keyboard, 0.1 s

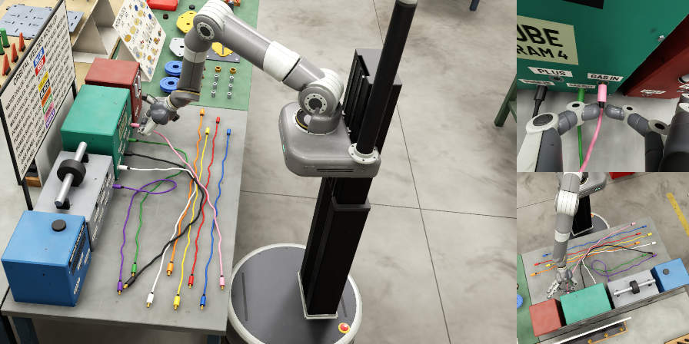R -320 1411 1760, -65 75 15, 7 -14 99, 7, tips 0 -16 158, 30 125 157, 0 14 160, -30 123 158. Base. Camera 1490, 6 67 74, 100 -9 0

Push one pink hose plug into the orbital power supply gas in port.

> x7 thumb 0 1 0 middle 0 -2 0
